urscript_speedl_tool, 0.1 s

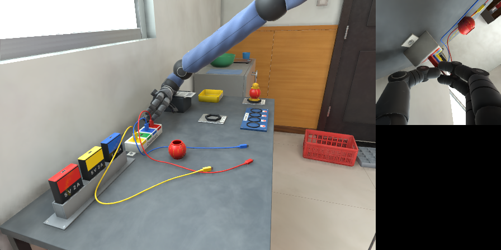R -156 325 817, -27 21 -94, 64 -69 -33, 0, tips 0 -7 158, 15 8 162, -15 9 159. Base. Camera 397, -1 40 91, 100 3 0

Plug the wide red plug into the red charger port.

speedl(in_tool([0.004, -0.005, 0.003, 0.00, 0.00, 0.00]), a=5)
rq_move(255)
set_thumb([0.000, 0.000, 0.000])
set_index([0.000, 0.000, 0.000])
set_middle([0.000, 0.000, 0.000])
set_base([0.000, 0.000, 0.00])
